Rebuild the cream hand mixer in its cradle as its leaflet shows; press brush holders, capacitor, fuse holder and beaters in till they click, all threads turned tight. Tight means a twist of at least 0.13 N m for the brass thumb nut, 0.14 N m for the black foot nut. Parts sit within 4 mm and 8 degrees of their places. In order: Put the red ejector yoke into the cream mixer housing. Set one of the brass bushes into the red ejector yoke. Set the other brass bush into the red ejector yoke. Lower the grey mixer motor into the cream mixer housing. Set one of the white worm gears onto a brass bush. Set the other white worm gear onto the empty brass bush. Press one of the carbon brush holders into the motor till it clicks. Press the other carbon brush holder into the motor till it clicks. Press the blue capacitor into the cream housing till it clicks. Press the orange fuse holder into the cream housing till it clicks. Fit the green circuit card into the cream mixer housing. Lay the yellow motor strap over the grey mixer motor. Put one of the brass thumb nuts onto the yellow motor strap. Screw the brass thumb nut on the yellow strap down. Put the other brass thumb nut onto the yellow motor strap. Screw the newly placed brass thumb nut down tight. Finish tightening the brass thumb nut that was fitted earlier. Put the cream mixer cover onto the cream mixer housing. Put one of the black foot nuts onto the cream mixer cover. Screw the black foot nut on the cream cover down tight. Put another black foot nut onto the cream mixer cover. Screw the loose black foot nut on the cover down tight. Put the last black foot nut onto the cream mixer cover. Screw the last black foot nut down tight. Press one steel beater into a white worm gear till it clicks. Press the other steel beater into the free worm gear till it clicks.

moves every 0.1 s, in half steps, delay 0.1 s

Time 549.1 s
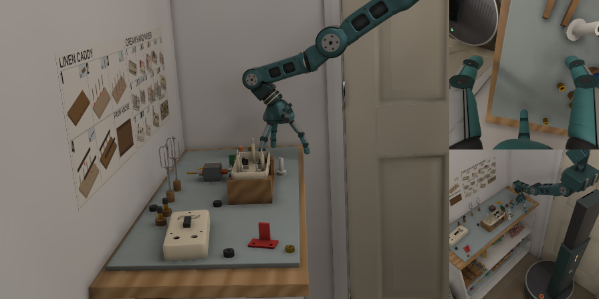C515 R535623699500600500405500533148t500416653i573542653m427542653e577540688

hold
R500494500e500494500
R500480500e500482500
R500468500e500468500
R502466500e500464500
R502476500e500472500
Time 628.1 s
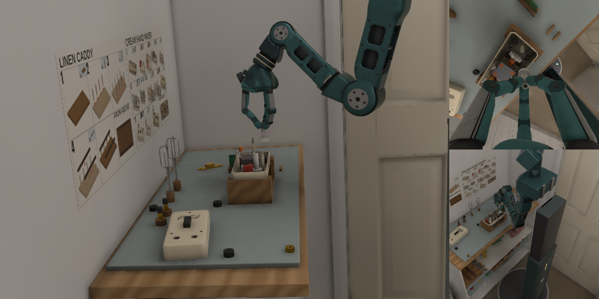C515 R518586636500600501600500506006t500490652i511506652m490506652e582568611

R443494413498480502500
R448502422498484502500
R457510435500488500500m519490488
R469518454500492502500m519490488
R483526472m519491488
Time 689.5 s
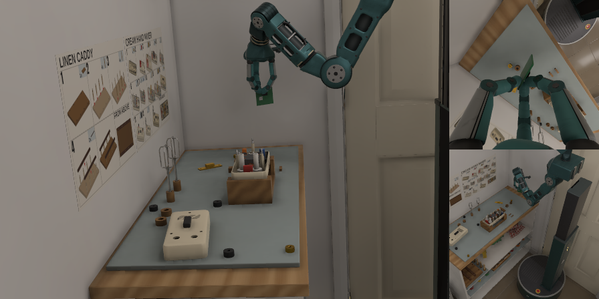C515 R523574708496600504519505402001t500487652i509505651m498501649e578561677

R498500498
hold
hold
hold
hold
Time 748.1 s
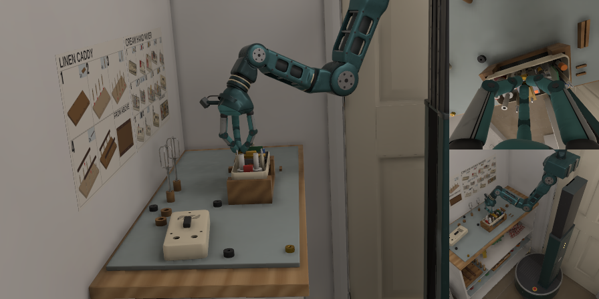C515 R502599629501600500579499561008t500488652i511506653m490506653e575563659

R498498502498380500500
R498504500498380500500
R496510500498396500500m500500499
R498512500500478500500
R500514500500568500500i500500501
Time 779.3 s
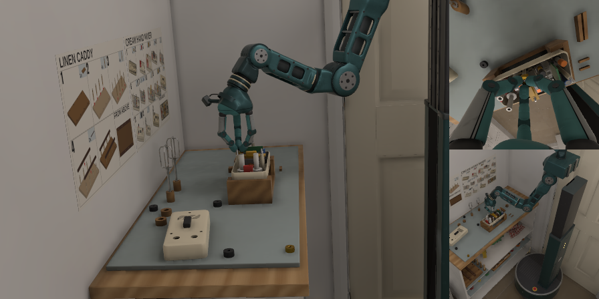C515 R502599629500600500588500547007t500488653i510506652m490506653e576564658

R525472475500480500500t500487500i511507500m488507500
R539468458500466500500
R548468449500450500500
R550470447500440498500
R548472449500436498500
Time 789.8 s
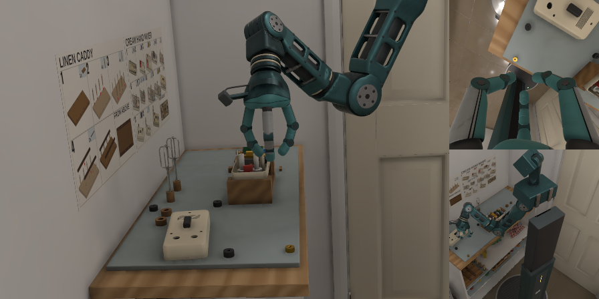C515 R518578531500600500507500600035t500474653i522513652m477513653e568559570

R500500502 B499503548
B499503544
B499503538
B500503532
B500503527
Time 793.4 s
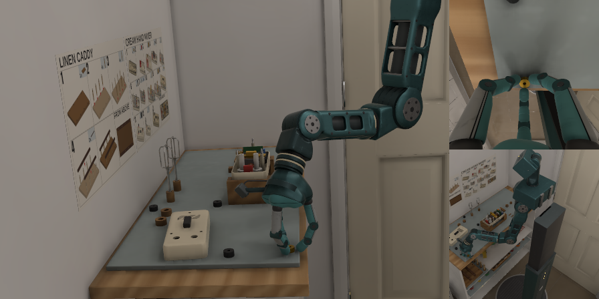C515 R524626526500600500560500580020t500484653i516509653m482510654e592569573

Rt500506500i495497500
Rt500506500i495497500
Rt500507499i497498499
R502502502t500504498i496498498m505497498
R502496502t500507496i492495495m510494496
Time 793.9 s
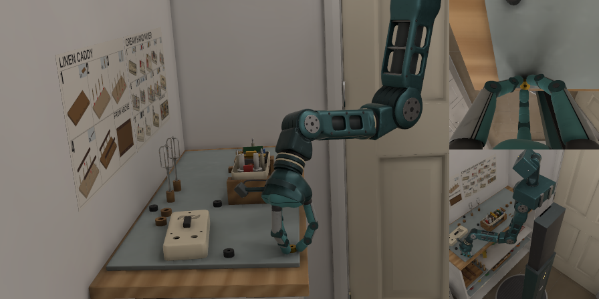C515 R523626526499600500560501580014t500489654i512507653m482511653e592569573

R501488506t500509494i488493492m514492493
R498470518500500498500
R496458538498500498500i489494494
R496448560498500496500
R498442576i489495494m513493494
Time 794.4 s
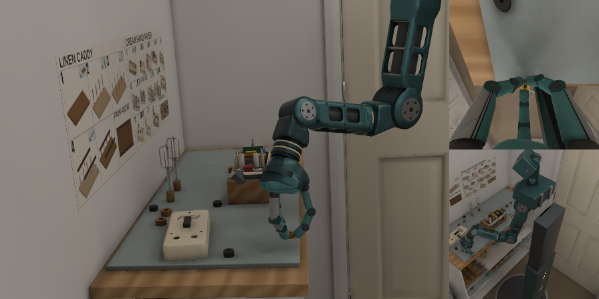C515 R523619532501600499560500580011t500491652i511506652m482510653e592569574

R497440584500500496500
R496442588
R496444588
R495446588500502500500
R494446590t500507496i489495494
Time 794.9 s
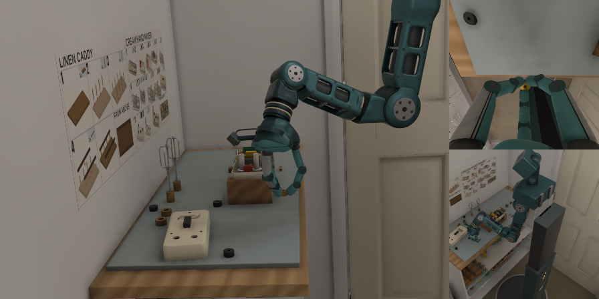C515 R522604554502600498560500580011t500491652i511506652m482510653e593569579

R494448592502500502500i489495494
R494454596502502502500i489495494
R493462598504504500500i489495495
R493472600504504500500i489496495
R493480602504502500500t500507497i489496495
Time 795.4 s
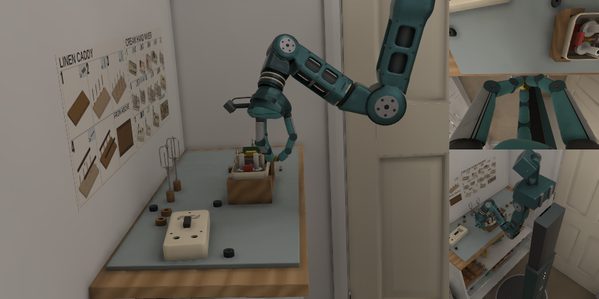C515 R520591580500600499562501579012t500491652i511506652m483510653e588568584

R495490604504502498500i488496494
R495496604504504498500i488496494
R493500604504504500500i488496494m513493493
R491502604504502502500i488496494m513493493
R491508600i488496494m513493493
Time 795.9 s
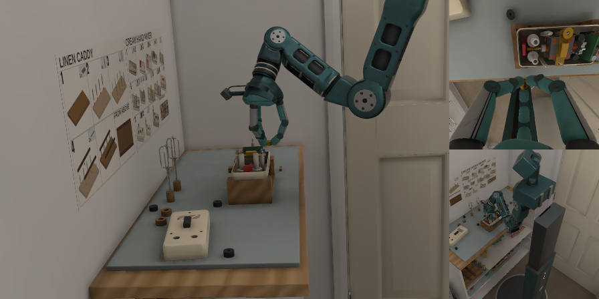C515 R519590608500600501564499577012t500490652i511506652m483510653e581566594

R492516592502498502500i488496494m513493494
R497526568500494500500i488496494m513493494
R499530544498494498500i488496494m513493494
R502526522498496498500i488496494m513493494
R503520510500496500500i488496494m513493494
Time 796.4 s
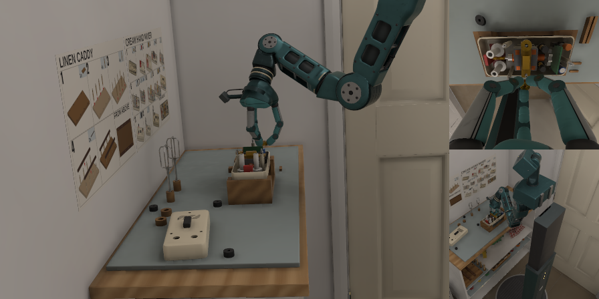C515 R517596627500600500561500579012t500490652i511506652m483510653e577563603

Ri488496494m513493493
R502504500i488496494m514493493
R500500500i488497494m514493494
Ri488497494m513493494
Ri488497494m513493494
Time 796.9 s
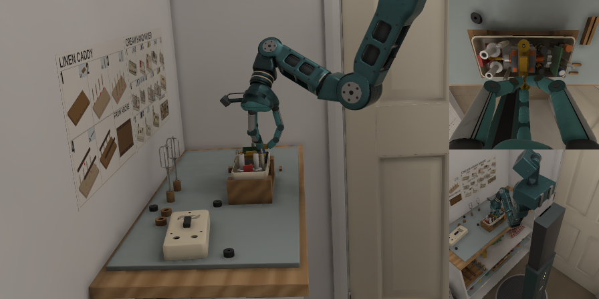C515 R518598627500600500560500580012t500490652i511506652m483510653e578563604

R492498497498500496500i488497494m514493493
R488498497499502494500i488497494m514493493
R490500497i488497494m514493493
Ri488497494m514493493
Ri488497494m514493493
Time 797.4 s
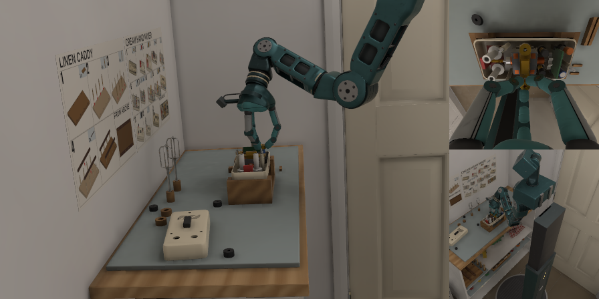C515 R516598627502600500560499580011t500490652i511506652m483510653e576562604

Ri488497494m514493493
Ri488497494m514493493
Ri488497494m514493493
Ri488497494m514493493
R500504500t499507497i488497494m514493493
R500506500500500498500i488497494m514493493
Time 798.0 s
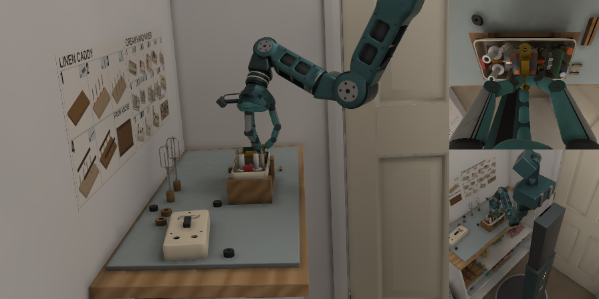C515 R516598627502600500560499580011t500490652i511506652m483510653e576562604

R500508500i488497494m514493493
R498508500i488497494m514493493
R500510500i488497494m514493493
R500510500i488497494m514493493
R500508500i488498494m514493493
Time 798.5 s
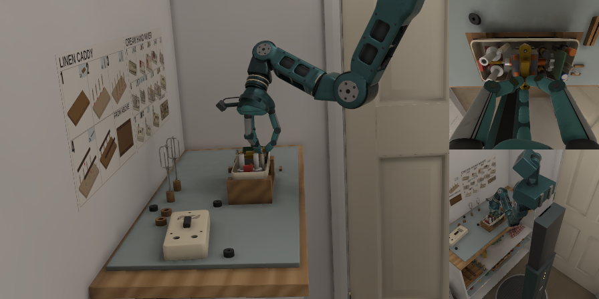C515 R516600627503600500561498580011t500490653i511506652m483510653e576562604

R500506500t499507497i489498495m514493493
R500508500t499507497i489498495m514493493
Rt499507497i489498496m514493493
Ri489498496m514493493
Rt499507496i489498496m514493493
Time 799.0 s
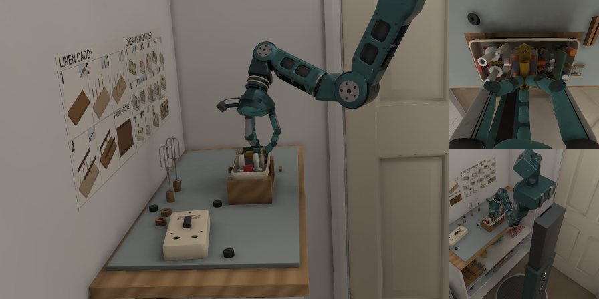C515 R516600627503600500561498580011t500490653i510506652m483510653e576562604

Rt499507496i489498496m514493493
Rt499507496i489499496m514493493
R500504498t499507497i489499496m514493493
R500496498t499507497i490499496m514493493
R500488498t499507497i489499496m514493493
R500482500500498500500t499507497i489498495m514493493
R500484500t499507497i488498495m514493493
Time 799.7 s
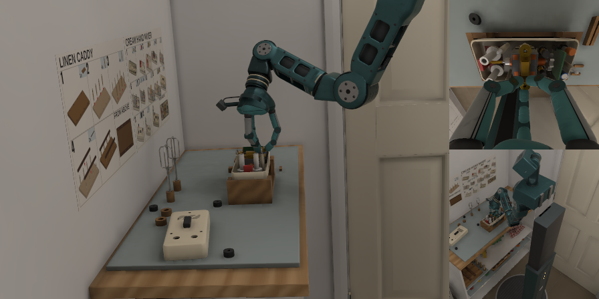C515 R516599627503600500560498580012t500490653i511506652m483510653e576562604

Rt499507497i488498495m514493493
Rt499507497i488498495m514493493
Rt499507497i488498495m514493493
Rt499507497i488498495m514493493
R500500500498500500500t499507497i488498495m514493493
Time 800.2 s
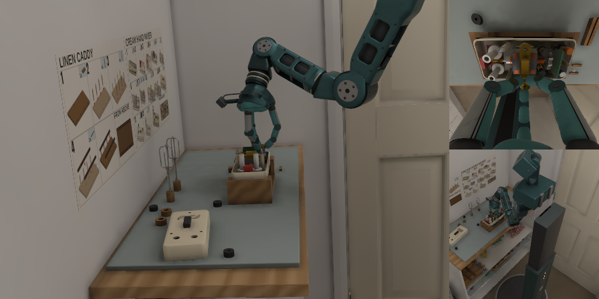C515 R516597627503600500560498580012t500490653i511506652m483510653e575561604

R500502502496502502500t499507497i488498495m514493493
R500506502496502504500i488498495m514493493
R500508500i488498495m514493493
R500510498t499507496i488498495m514493493
R500512500t499507496i488498495m514493493
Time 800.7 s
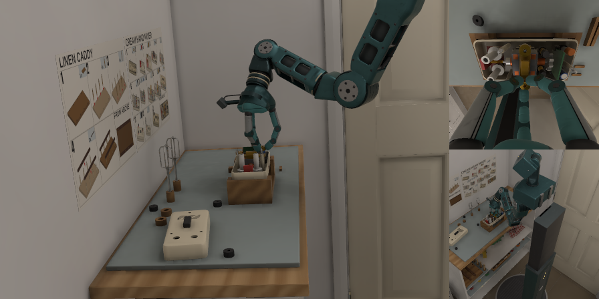C515 R516599627501600498561501579012t500490653i511506652m483510653e576562605

R500510500i488498495m514493493
R500506500t499506497i488499495m514493493
R500506500t499506497i489499495m514493493
R498508500t499507497i489499495m514493493
Rt499507497i489499495m514493493
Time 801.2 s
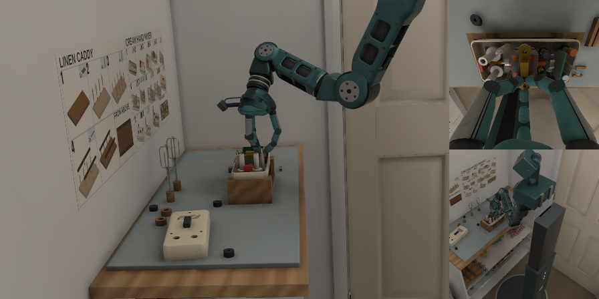C515 R516600627501600498561501579012t500490653i511506652m483510652e576562604

Rt499507497i489499496m514493493
Rt499507497i489499496m514493493
Rt499507497i489499496m514493493
Rt499507497i489499496m514493493
Rt500504498i494500498m507496497
R498504500t500500499i499500500m501500500
R498502500t500499500i501500500m499500500
R498500500t500498500i502501500m499501500
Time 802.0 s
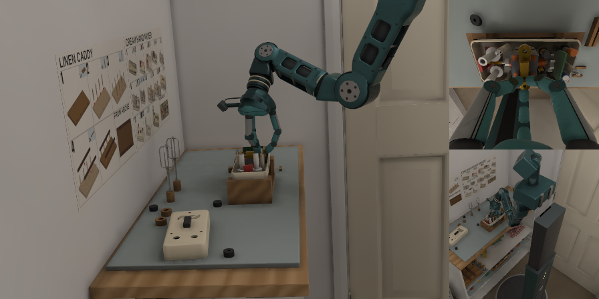C515 R516601627501600498561501579012t500489653i511506652m482510653e577562604

R498494500t500498500i502501500m498501499
R500484500t500497500i503502500m498501499
R500482498t500496500i504502500m497502500
Rt500494500m499501500
R500498500m501499500
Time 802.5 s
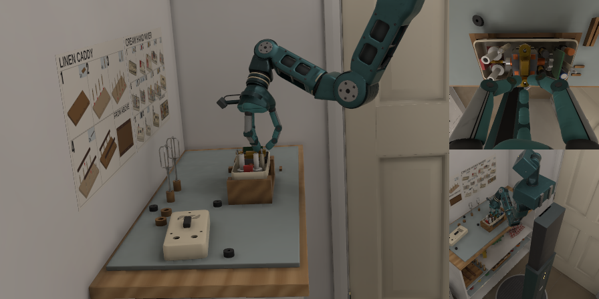C515 R516598627501600498561501580020t500485653i514508652m480512652e576562605

Rm503498500
Rm504498500
R502498500500498500500t500506500i496498500m504498500
R508496501504496502500t500506500m504498500
R510496501506494503500t500506500m504498500
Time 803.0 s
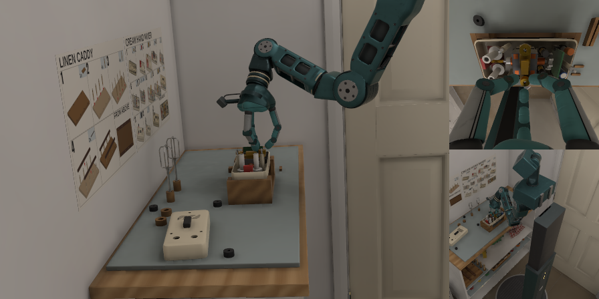C515 R516598627501600498560501580021t500482653i516509652m482510652e576561605

R506498501502492500500t500506500i496498500m504498500
R502500500500492500500t500506500i496498500m504497500
R500502500500494500500t500506500i496498500m504497500
R500504500500496500500t500506500i496498500m505497500
Ri496498500m505497500
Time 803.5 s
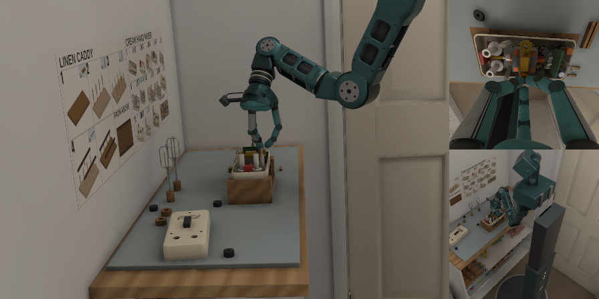C515 R518597627500600500555500583006t500492653i510506652m488507653e577562604

R500500500500498500500i496498500m505497500
Rt500502499i495497500m505497500
Rt500504498i496498498m503498498
R500504500t500503498i497498498
R500512500t500500498i500500498m500500498
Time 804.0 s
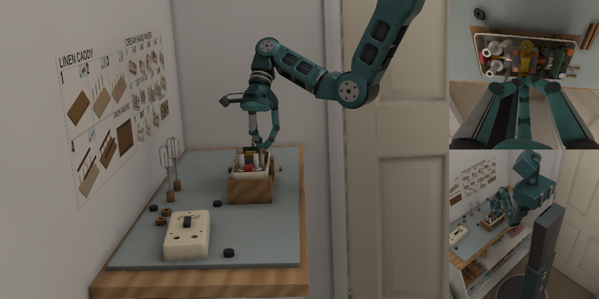C515 R518598627500600500554500584000t500493654i508504654m492505654e576562604

R500516500500528500500t500496499i502501499m499501499
R500518500500576500500t500494500m498501500
R500518500500608498500i502501500
R500516498500620498500t500494501i503502501
R500514498500622500500t500494501
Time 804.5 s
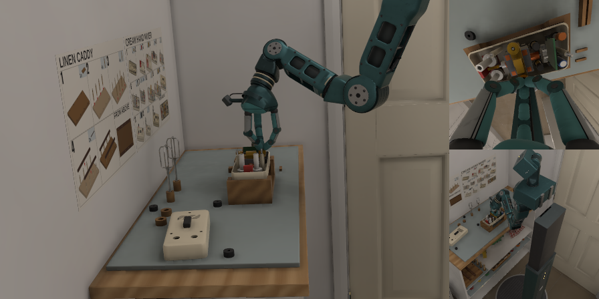C515 R518599627500600500586500551002t500492651i508505651m491505651e582565600

R500510500500622500500t500493502m497502502
R498504500500568500500i504502502
R500496500502474500500t500500501
R500494500500406500500t500502500i504502503m496502503
R500498502500384500500i502501501m499500500
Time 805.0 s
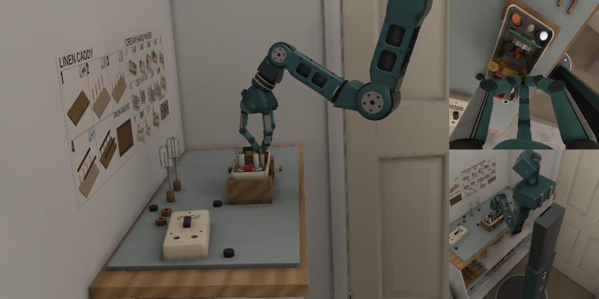C515 R518598627501600500600499491009t500485653i510506652m490506653e586567594

R500502502500380502500i499499500
R500508500498378500500t500501500i498499499m501499499
R498510500498432500500
R498512500498528500500
R500512500500596500500
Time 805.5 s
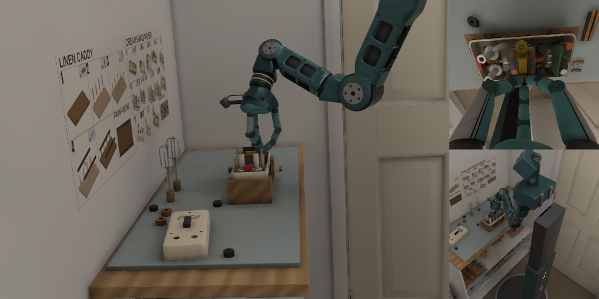C515 R517599627500600500564500577008t500488652i511506653m489507653e578563603

R502512498500620500500
R500510500500624500500i499499499m502499499
R500506500500624500500
R500500500500570500500
R500494500500474500500m502499500
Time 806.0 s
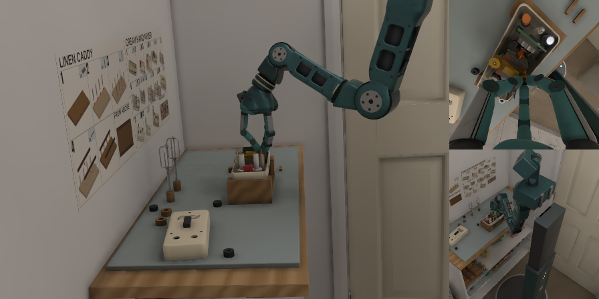C515 R517599627500600500599500487008t500489652i511506652m489506652e586567594

R500492502500406500500t500499500i498499500
R500494502500384500500m500500501
R500502502500380502500i500500501m499500500
R498508502500380502500
R498510500t500501500i501500500
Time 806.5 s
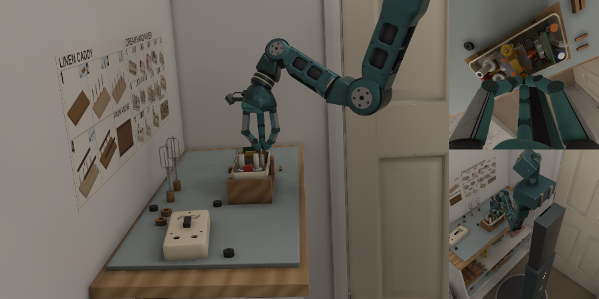C515 R518598627501600500584499554007t500487652i510506653m490506653e582565600

R498512500498528500500
R500514498498596498500
R500514498500620498500
R500510498500624498500
R500506498500624500500i501501501m500500501
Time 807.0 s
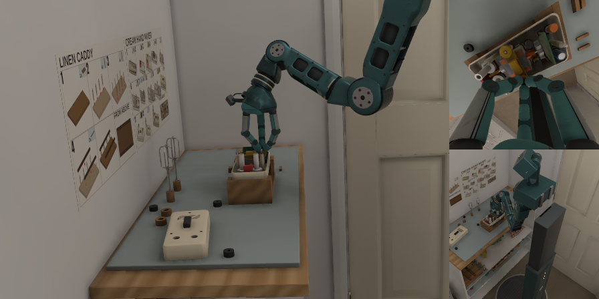C515 R518599627500600500595500532007t500488652i510506652m490506652e584566598

R498500500502570502500
R500494500502474502500
R500492500500408500500i501501501
R498496502500384500500
R498502502500378502500i499500500
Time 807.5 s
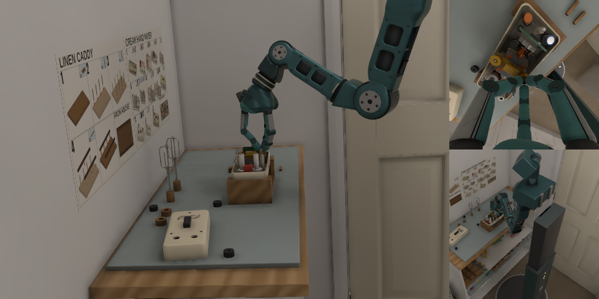C515 R518598627501600500599499512007t500488652i511506653m490506653e585567596

R498508502500378502500
R498510502500432500500
R498512500498528500500
R500514498500598500500
R502512498500620498500t500499500
